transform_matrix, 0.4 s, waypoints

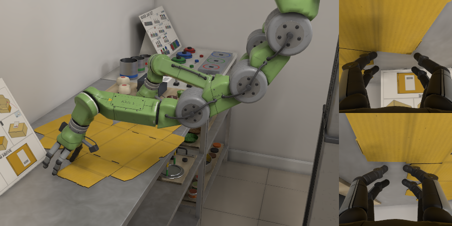R 635 -165 23, 37 -8 -93, 23 97 0, 32, tips 19 -23 147, 18 25 147, -18 23 146, -18 -23 146. L 733 288 26, 47 1 -88, 4 100 4, 81, tips 18 48 147, 18 -49 147, -18 -48 147, -18 48 147. Base. Camera 47 1337 720, 27 -88 -39, -95 -30 3
right matrix: -0.901 0.231 0.367 0.635 0.215 0.973 -0.084 -0.165 -0.377 0.003 -0.926 0.023; gripper: 0.032; thumb: 0.019 -0.023 0.147; index: 0.018 0.025 0.147; middle: -0.018 0.023 0.146; ring: -0.018 -0.023 0.146
left matrix: -0.880 0.044 0.473 0.733 0.058 0.998 0.015 0.288 -0.472 0.040 -0.881 0.026; gripper: 0.081; thumb: 0.018 0.048 0.147; index: 0.018 -0.049 0.147; middle: -0.018 -0.048 0.147; ring: -0.018 0.048 0.147
base: 0.000 0.000 0.000

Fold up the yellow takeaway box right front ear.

right matrix: -0.917 0.155 0.368 0.611 0.144 0.988 -0.058 -0.180 -0.372 0.000 -0.928 0.017; gripper: 0.037; thumb: 0.019 -0.023 0.146; index: 0.018 0.029 0.148; middle: -0.018 0.023 0.147; ring: -0.018 -0.023 0.147
left matrix: -0.899 0.033 0.436 0.676 0.044 0.999 0.014 0.277 -0.435 0.031 -0.900 0.020; gripper: 0.083; index: 0.018 -0.051 0.148
